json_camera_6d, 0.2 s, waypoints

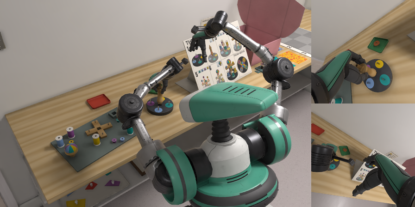R 198 -228 1349, 1 80 61, -42 -55 72, 96, tips 15 -12 123, 21 106 124, 4 106 125, -13 107 122, -28 104 102. L 21 -67 1488, 1 79 62, 73 42 -54, 17, tips 15 -31 124, 24 -64 125, 6 -62 125, -10 -43 56, -22 -42 51. Base. Camera 960, -1 -80 -61
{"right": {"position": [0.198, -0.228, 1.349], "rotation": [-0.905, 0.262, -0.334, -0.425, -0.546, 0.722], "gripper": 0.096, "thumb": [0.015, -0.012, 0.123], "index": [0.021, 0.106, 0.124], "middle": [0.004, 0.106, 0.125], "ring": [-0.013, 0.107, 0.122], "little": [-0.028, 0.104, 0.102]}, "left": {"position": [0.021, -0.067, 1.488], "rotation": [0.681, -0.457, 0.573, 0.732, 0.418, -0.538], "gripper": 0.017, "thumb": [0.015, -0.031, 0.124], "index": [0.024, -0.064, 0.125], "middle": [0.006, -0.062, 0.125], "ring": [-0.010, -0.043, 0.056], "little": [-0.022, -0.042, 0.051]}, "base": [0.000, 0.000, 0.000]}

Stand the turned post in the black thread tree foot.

{"right": {"position": [0.198, -0.228, 1.349], "rotation": [-0.905, 0.262, -0.334, -0.425, -0.546, 0.722], "gripper": 0.096, "thumb": [0.015, -0.012, 0.123], "index": [0.021, 0.106, 0.124], "middle": [0.004, 0.106, 0.125], "ring": [-0.013, 0.107, 0.122], "little": [-0.028, 0.104, 0.102]}, "left": {"position": [0.020, -0.063, 1.491], "rotation": [0.678, -0.460, 0.573, 0.735, 0.418, -0.534], "gripper": 0.002, "thumb": [0.017, -0.049, 0.118], "index": [0.022, -0.051, 0.121], "middle": [0.006, -0.055, 0.122], "ring": [-0.010, -0.043, 0.056], "little": [-0.021, -0.041, 0.051]}, "base": [0.000, 0.000, 0.000]}
